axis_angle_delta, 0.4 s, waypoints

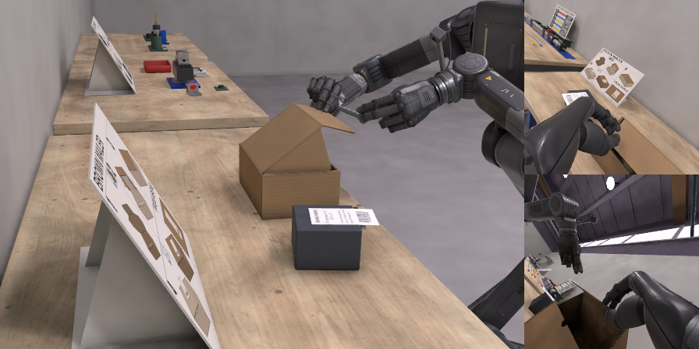R 500 -30 174, 54 79 -29, -10 40 91, 1, tips 16 37 124, 24 53 126, 7 53 125, -10 40 59, -21 40 54. L 477 175 211, 73 -53 -43, -58 -81 0, 2, tips 15 -36 124, 24 -52 126, 7 -54 125, -10 -41 66, -22 -39 59. Base. Camera 979 1392 495, -22 -93 -31, -97 23 1

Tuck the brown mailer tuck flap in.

right position: 2.4 0.0 0.0; rotation: -0.04 -1.00 -0.03 15.5; gripper: 0.0; thumb: 0.1 1.6 -0.6; index: -0.3 -0.9 -0.4; middle: -0.1 -0.6 -0.3; ring: 0.0 0.1 -0.2; little: 0.0 0.1 -0.2
left position: 1.5 -5.0 1.4; rotation: 0.59 0.81 0.00 3.3; gripper: 0.0; thumb: 0.0 -0.8 -0.1; index: -0.1 0.3 -0.1; middle: 0.0 0.4 -0.1; ring: 0.0 0.1 -0.1; little: 0.0 0.0 0.0
base: 0.0 0.0 0.0
